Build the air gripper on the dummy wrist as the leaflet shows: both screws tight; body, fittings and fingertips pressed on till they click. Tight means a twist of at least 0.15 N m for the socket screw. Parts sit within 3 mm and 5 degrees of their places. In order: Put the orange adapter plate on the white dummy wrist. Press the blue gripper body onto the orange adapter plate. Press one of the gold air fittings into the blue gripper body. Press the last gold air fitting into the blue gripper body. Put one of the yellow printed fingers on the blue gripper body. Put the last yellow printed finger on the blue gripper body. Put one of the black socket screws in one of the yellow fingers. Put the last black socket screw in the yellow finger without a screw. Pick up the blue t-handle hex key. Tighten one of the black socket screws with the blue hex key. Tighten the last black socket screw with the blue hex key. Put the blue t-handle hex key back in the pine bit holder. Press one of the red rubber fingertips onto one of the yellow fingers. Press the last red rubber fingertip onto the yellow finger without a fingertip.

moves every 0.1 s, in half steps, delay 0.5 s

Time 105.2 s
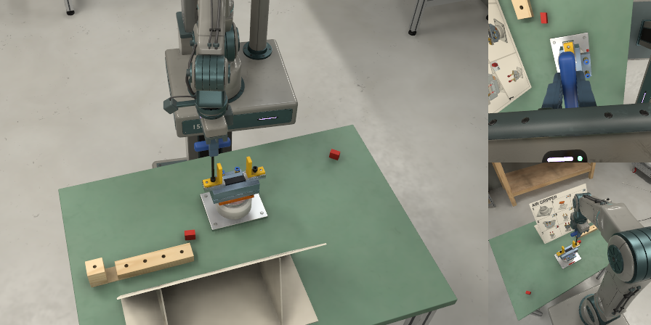C550 R490764480500600500497500600017e492667559

R501502502502620500500
R501502502502618500500e509502498
R502502500502618500500
R502502500502618499500
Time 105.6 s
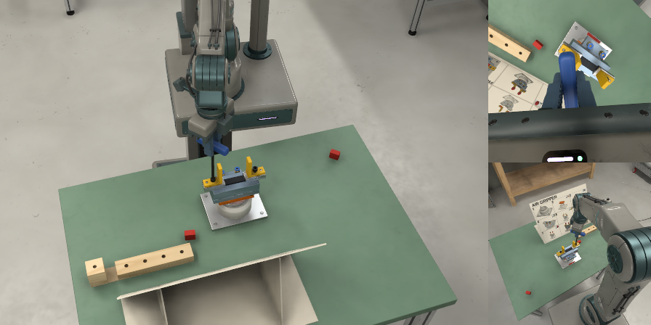C550 R490764480500600500578500563017e492667559

R500502500502618499500
R500502500502618499500
R502502500502618500500
R502502500500618500500
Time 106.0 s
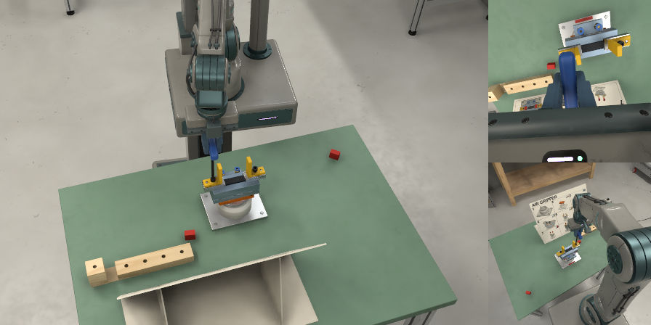C550 R490764480499600500599501486017e493667559

R502502500500618500500
R502502500500620498500
R502502500500620498500
R502502500500618498500
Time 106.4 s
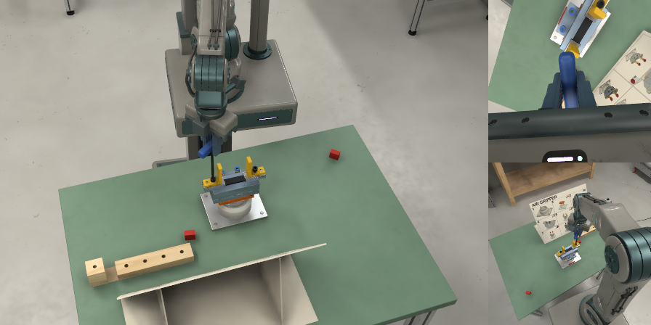C550 R490764480500600500565500424017e494667559

R502502500500618498500
R502502500502618499500
R502502500502618500500
R502502500502610500500
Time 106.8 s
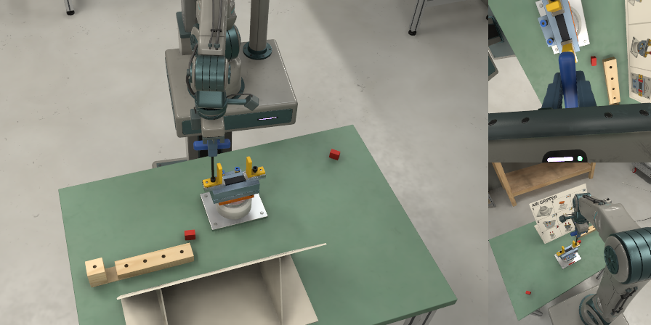C550 R490764480500600500489500401017e494667559

R500500500500574498500
R500500500500532498500
hold
hold
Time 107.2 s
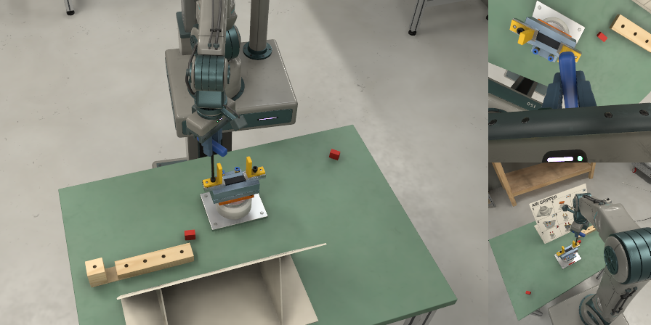C550 R490764480500600500420500440017e494667559

R502494500
R500488500500492498500
R500488500500454498500
R500494500499412498500
